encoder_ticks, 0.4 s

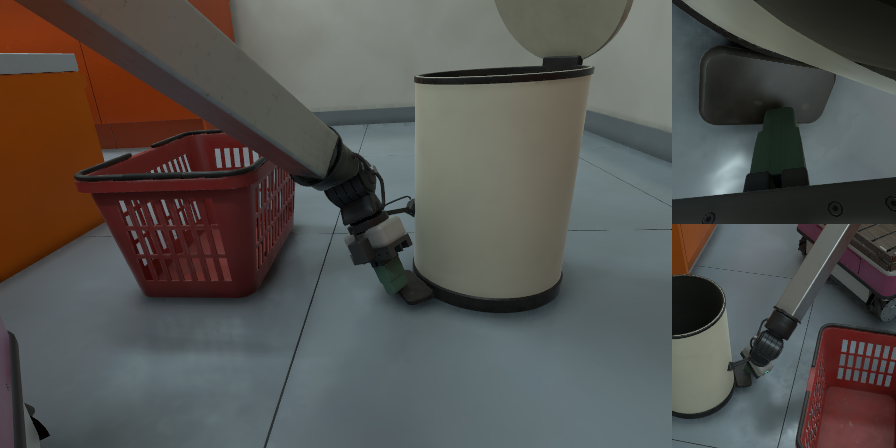R joints -16 54 335 350 -32 -58 28, 911 196 30, 12 -43 -89, 8 -89 44, 0. Camera 485 -226 378, 55 75 -37, 79 -62 -7
1865,2659,335,350,1687,1388,2367,0

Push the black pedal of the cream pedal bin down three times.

1866,2660,318,333,1655,1473,2429,0
